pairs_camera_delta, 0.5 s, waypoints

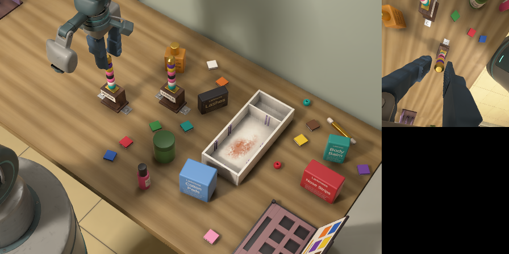R -205 -153 1360, 0 58 81, -55 68 -49, 31. Base. Camera 1176, 0 -59 -81

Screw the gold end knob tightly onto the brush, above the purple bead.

position x=+15 y=+0 z=+0 rotation rx=-0.3 ry=-37.4 rz=-52.7 | base forward=+0 left=+0 turn_left=+0.0
